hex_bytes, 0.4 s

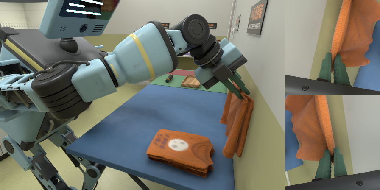R 259 156 438, 72 69 -2, 67 -71 -22, 7. L 304 153 565, 60 68 -43, -65 72 23, 7. Base. Camera 439, 0 35 94, 100 0 0

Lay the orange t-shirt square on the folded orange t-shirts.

7D164091A7EE8077FCF207CD9D191B800800800F40800800800
